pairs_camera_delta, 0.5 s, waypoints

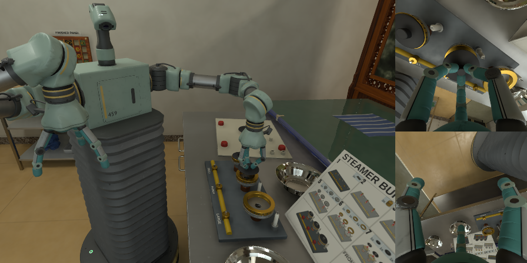R -299 63 577, -2 89 46, 72 -30 63, 142, tips 0 -82 147, 71 41 147, -71 41 147. L 191 123 878, -2 89 45, 92 20 -35, 12, tips 0 14 146, 13 -7 146, -12 -7 146. Base. Camera 641, 2 -89 -45

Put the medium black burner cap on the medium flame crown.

R: position x=+0 y=+0 z=+0 | L: position x=-1 y=+19 z=+11 grip=-12 thumb thumb_x=+0 thumb_y=-15 thumb_z=-8 index index_x=-17 index_y=+11 index_z=-11 middle middle_x=+17 middle_y=+9 middle_z=-11
